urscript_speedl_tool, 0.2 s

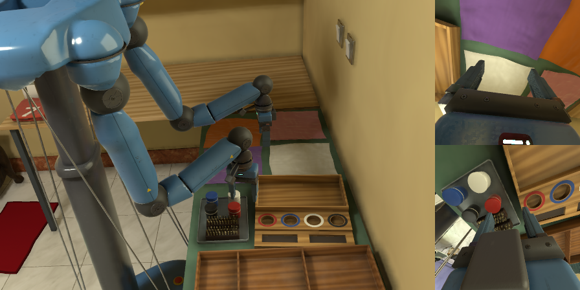R 7 911 1089, 0 100 0, 96 0 -27, 63. L 107 899 1424, 0 100 0, -4 0 100, 94. Base. Camera 1798, -5 54 84, 100 9 0

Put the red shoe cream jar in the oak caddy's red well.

speedl(in_tool([0.019, -0.115, 0.080, -0.01, -0.01, -0.53]), a=5) # right
rq_move(92) # right
speedl(in_tool([0.000, 0.000, 0.000, 0.00, 0.00, 0.00]), a=5) # left
rq_move(0) # left
set_base([0.000, 0.000, 0.00])
